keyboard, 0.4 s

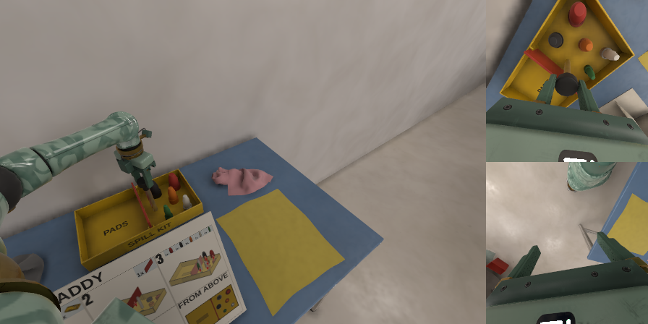R 392 331 38, 0 100 0, -90 0 43, 110. L -326 526 503, -2 100 0, 90 2 -44, 40. Base. Head 26 41. Camera 683, 0 66 75, 100 0 0

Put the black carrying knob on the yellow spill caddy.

L> f1 z15
